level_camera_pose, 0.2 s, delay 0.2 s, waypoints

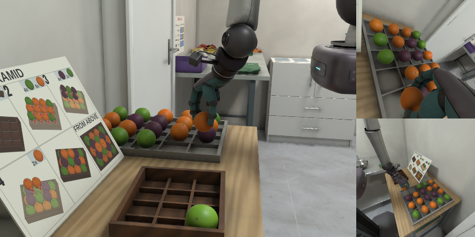R 71 259 946, 0 100 0, -49 0 87, 47, tips 15 16 124, 24 78 125, 6 78 125, -10 41 58, -22 41 53. Base. Camera 1205, 0 27 96, 100 -1 0
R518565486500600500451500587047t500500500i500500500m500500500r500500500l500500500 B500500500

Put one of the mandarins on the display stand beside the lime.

R518563486500600500451500587033t501512498i499494499m500495499r500501499l500501498 B500501500
